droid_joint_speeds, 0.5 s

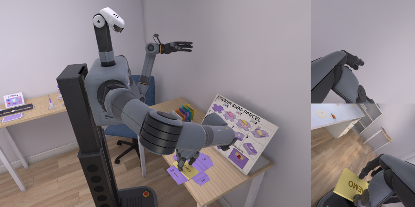R joints 71 86 -94 107 -70 98 8, 334 -299 217, -12 17 -98, -94 -34 5, 24, tips 16 18 124, 26 71 124, 6 44 66, -13 42 58. L joints 13 10 47 134 -124 75 -115, 493 314 557, 69 -72 -1, -72 -69 3, 96, tips 17 13 122, 29 -106 123, 6 -107 125, -18 -107 121. Torso joints 767. Base. Camera 168 -844 852, 9 86 -50, 99 -13 -5

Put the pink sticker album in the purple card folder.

[0.00, -0.01, 0.00, -0.01, 0.00, 0.00, 0.00, 0.91, 0.000, 0.000, 0.000, 0.000, 0.000, 0.000, 0.000, 0.000, 0.000, 0.000, 0.000, 0.000, 0.00, 0.00, 0.00, 0.00, 0.00, 0.00, 0.00, 0.00, 0.000, 0.000, 0.000, 0.000, 0.000, 0.000, 0.000, 0.000, 0.000, 0.000, 0.000, 0.000, 0.000, 0.000, 0.000, -0.345]
